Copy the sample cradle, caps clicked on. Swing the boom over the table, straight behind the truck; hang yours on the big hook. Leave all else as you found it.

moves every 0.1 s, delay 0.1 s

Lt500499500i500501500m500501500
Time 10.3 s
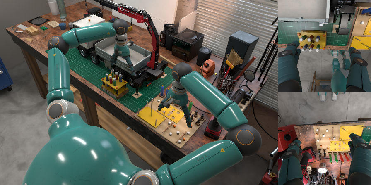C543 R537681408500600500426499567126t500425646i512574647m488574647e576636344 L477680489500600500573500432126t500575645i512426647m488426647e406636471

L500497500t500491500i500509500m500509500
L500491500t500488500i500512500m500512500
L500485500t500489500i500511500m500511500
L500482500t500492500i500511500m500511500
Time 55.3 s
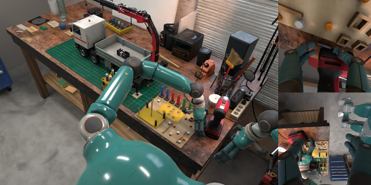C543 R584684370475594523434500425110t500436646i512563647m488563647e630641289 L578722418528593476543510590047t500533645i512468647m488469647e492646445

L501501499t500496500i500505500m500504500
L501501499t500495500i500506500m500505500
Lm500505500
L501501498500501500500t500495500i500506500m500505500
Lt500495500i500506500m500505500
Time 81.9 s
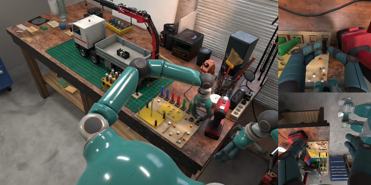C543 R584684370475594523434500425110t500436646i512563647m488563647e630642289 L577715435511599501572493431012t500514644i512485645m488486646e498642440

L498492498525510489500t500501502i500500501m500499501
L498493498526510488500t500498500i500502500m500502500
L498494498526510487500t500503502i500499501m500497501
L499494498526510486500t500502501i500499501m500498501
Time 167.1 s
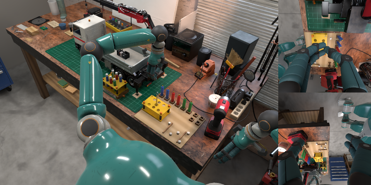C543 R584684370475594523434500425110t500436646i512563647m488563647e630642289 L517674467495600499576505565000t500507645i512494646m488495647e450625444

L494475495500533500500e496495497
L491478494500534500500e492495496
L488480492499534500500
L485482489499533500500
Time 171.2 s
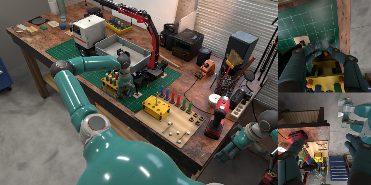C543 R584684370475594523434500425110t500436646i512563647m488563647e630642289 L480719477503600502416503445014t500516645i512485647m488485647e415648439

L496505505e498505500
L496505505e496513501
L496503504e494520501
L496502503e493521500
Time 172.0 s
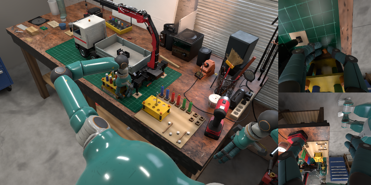C543 R584684370475594523434500425110t500436646i512563647m488563647e630642289 L477721479502600502416503445014t500516645i512485647m488485647e413656440

hold
L500502500
L500504500
L500505500
L500504500
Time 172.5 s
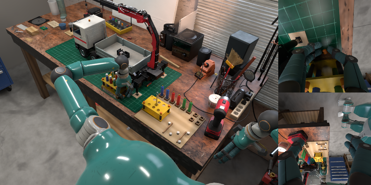C543 R584684370475594523434500425110t500436646i512563647m488563647e630642289 L477722479502600502416503445014t500516645i512485647m488485647e413656440

hold
L500500500
hold
Lt500501501
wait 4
Lt500496500i500504500m500505500
Lt500495500i500505500
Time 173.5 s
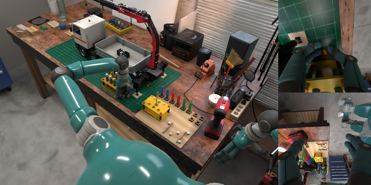C543 R584684370475594523434500425110t500436646i512563647m488563647e630642289 L477722479502600502416503445013t500515646i512486647m488486647e413656440

Lt500495500i500505500m500505500
Lt500495500i500505500m500506500
Lt500497500i500505500m500501500
Lt500500499i500505500
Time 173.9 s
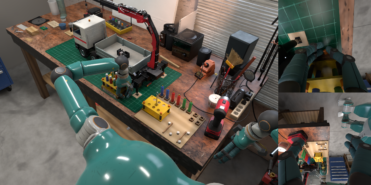C543 R584684370475594523434500425110t500436646i512563647m488563647e630642289 L477722479502600502416503445003t500511646i512492647m488490648e413656440

Lt500497498i500501499m500504498
hold
hold
L502500498
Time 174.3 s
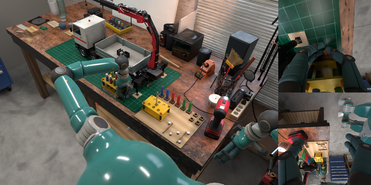C543 R584684370475594523434500425110t500436646i512563647m488563647e630642289 L477722479502600502416503445002t500510645i512493646m488490647e413656440

L504499496
L505499493t500498500
L506499490
L507499490t500499500
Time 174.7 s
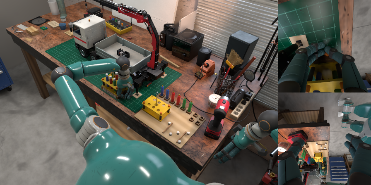C543 R584684370475594523434500425110t500436646i512563647m488563647e630642289 L479722476502600502416503445000t500508645i512493646m488493646e413656440

L508499490t500499501i500501501m500500501
L505499494t500499500i500501500m500501500
hold
Lt500498499i500501499m500502499
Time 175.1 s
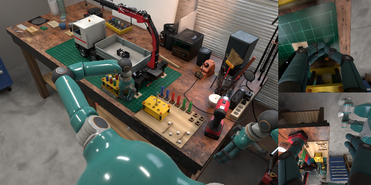C543 R584684370475594523434500425110t500436646i512563647m488563647e630642289 L482722474502600502416503445000t500507645i512494646m488494646e413657440

L500500500i500501500m500501500
Lm500501500
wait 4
L499500499500499500500t500501500
L498500498500497500500t500503500i500497500m500497500
L497499498500496501500t500508501i500492501m500492501
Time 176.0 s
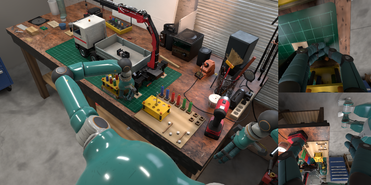C543 R584684370475594523434500425110t500436646i512563647m488563647e630642289 L481722473502600502417503444000t500507645i512494646m488494646e413656440

L497498498499496501500t500505501i500494501m500494501
L497498498499496500500t500509501i500490501m500490501
L498498498500496500500t500504500i500496500m500496500
L498498497500496500500t500509500i500492500m500491500
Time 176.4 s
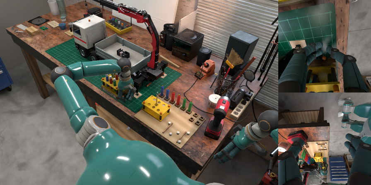C543 R584684370475594523434500425110t500436646i512563647m488563647e630642289 L480721472502600502421502439014t500516646i512485647m488485647e412656440

L498497497499497501500t500503500i500497500m500497500
L498497498499497501500t500508500i500492500m500492500
L498497498500496500500t500503500i500497500m500497500
L497497498500496500500t500508500i500492500m500492500
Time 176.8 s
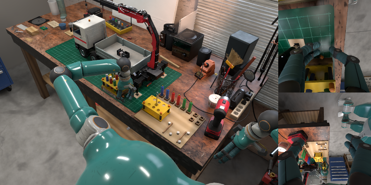C543 R584684370475594523434500425110t500436646i512563647m488563647e630642289 L479720471501600501424501435027t500523646i512479647m488479647e412655439

L496496498500496500500t500503500i500497500m500497500
L496496498499496500500t500508500i500492500m500492500
L496497498499496501500t500503500i500497500m500497500
L495499498499497501500t500508500i500492500m500492500
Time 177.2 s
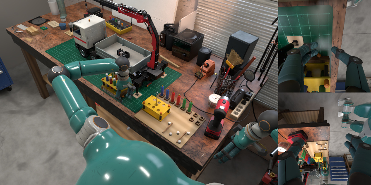C543 R584684370475594523434500425110t500436646i512563647m488563647e630642289 L477718470500600500428500430040t500529646i512472647m488472647e411654438

L494499498500497500500t500503500i500497500m500497500
L494500498500498500500t500508500i500492500m500492500
L494500498t500503500i500497500m500497500
L493501499t500508500i500491500m500492500
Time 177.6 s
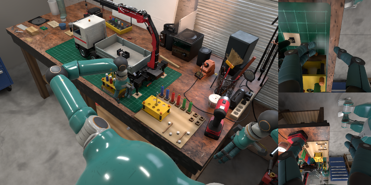C543 R584684370475594523434500425110t500436646i512563647m488563647e630642289 L475718469500600500430500428052t500536646i512466647m488466647e409652436

L493500499t500503500i500497500m500497500
L493500499t500508500i500492500m500491500
L494500498t500503500i500497500m500496500
L494501499t500508500i500491500m500491500
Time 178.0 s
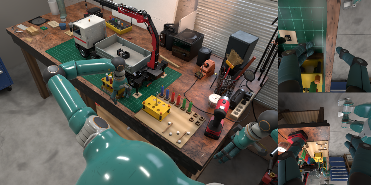C543 R584684370475594523434500425110t500436646i512563647m488563647e630642289 L472718469500600500430500428065t500542646i512460647m488460647e407650434

L495501499t500503500i500496500m500496500
L495501499t500508500i500492500m500492500
L495501499t500504499i500496499m500496499
L495501499t500508499i500492499m500492499
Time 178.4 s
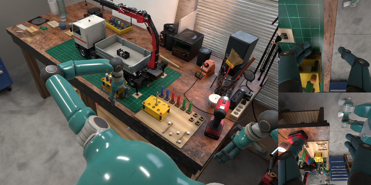C543 R584684370475594523434500425110t500436646i512563647m488563647e630642289 L470718468500600500430500428079t500548646i512453647m488453647e406649433

L495501499t500504500i500496500m500496500
L496501499t500507500i500492500m500493500
L497501499m500495500
L498500499
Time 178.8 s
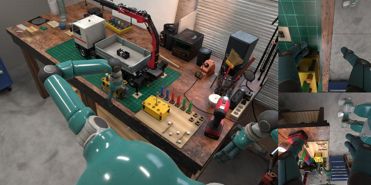C543 R584684370475594523434500425110t500436646i512563647m488563647e630642289 L468719468500600500430500428093t500555645i512446647m488446647e405648431

hold
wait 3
L499501501
L499501502
L499502502
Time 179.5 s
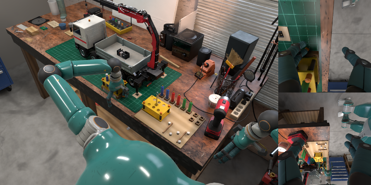C543 R584684370475594523434500425110t500436646i512563647m488563647e630642289 L468719468500600500430500428095t500557645i512444647m488445647e404648431

hold
hold
L500501500
hold
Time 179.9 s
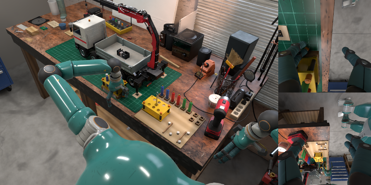C543 R584684370475594523434500425110t500436646i512563647m488563647e630642289 L468720468500600500430500428095t500557645i512444647m488445647e404648431

L500502500
hold
hold
L500501500
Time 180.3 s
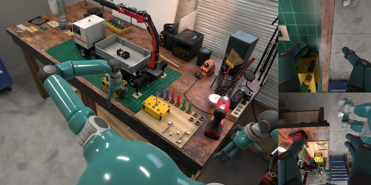C543 R584684370475594523434500425110t500436646i512563647m488563647e630642289 L468720469500600500430500428096t500557645i512444647m488444646e404648431

hold
L500500500
hold
hold
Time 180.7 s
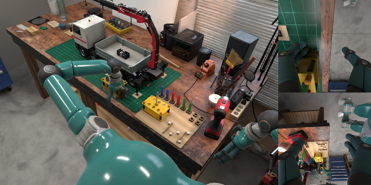C543 R584684370475594523434500425110t500436646i512563647m488563647e630642289 L468720468500600500430500428096t500557645i512444647m488443646e404648431

hold
hold
Lm500501501
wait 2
L500501500
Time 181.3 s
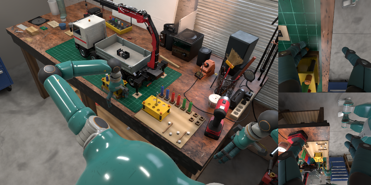C543 R584684370475594523434500425110t500436646i512563647m488563647e630642289 L468720469500600500430500428096t500556645i512444647m488444647e404648431

L500502499m500501500
L500502498
L499502497m500502500
L500501496
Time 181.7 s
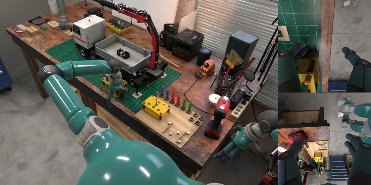C543 R584684370475594523434500425110t500436646i512563647m488563647e630642289 L468720468500600501430501428096t500557645i512444647m488443647e404648431

L500501496m500503500
L500502497
L500502497
L500502497
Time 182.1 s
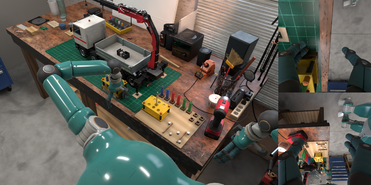C543 R584684370475594523434500425110t500436646i512563647m488563647e630642289 L468720467500600501430501428096t500557645i512444647m488443646e404647431

L499503497m500503501
L499503496
L500503496m500504501
L500503496m500505501
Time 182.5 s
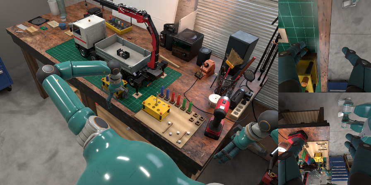C543 R584684370475594523434501425110t500436646i512563647m488563647e630642289 L468720466501600501430501428097t500557645i512444647m488442646e404647430

L499504497
L499504497m500505501
L500503497
L500502498
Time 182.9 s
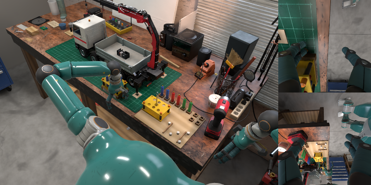C543 R584684370475594523434500425110t500436646i512563647m488563647e630642289 L468720465501600502430502428096t500557645i512444647m488444646e403646430

L500500499
L499499501
L499498504
L499498507m500500501
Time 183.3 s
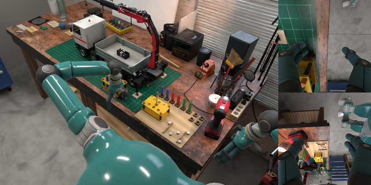C543 R584684370475594523434500425110t500436646i512563647m488563647e630642289 L468719465500600500430500428094t500557645i512444647m488447647e403646430

L500498508m500498500
L500499507m500497499
hold
L500500501
